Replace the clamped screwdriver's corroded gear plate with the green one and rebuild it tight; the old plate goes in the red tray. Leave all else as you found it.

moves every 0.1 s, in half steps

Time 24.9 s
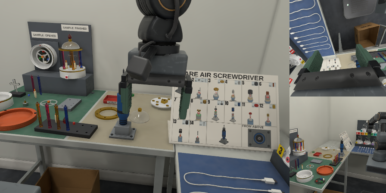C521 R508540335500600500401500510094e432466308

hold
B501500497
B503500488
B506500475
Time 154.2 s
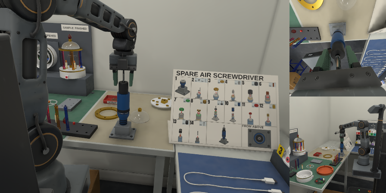C521 R483557428500600500599500513046e441491355

R500498500500386500500
R500498500500384500500
R500500500500384500500
R500500500500384500500
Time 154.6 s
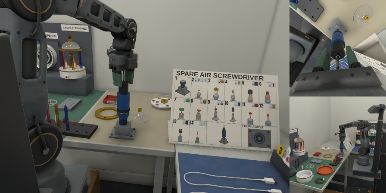C521 R483557428500600500557500582046e441491355

R500500500500384500500
R500500500500384500500
R500500500500384500500
R500500500500386500500
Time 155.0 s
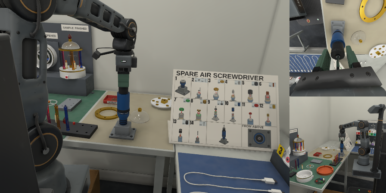C521 R483557428500600500478500597046e441491355

R500498500500386500500
R500498500500384500500
R500500500500384500500
R500500500500384500500
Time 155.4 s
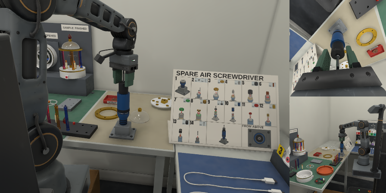C521 R483557428500600500413500549046e441491355

R500500500500384500500
R500500500500384500500
R500500500500384500500
R500500500500384498500
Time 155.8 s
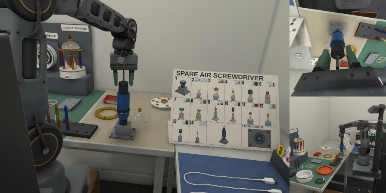C521 R483557428500600500405500468046e441491355

R500500500500386498500
R500500500500386500500
R500498502498384500500
R500498500500384500500
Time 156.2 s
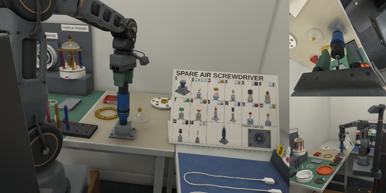C521 R483557428500600500460500408046e441491355

R500500500500384500500
R502500500500386500500
R500500500500384500500
R500500500500384500500
